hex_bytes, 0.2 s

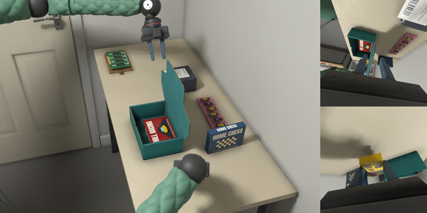R 107 884 762, 6 74 67, -100 1 8, 50. L -5 708 1209, 16 82 -55, 96 0 28, 36. Base. Camera 944, 0 63 78, 100 0 0

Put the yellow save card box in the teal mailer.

71996171274380274492A800800800800800800ABF800800800
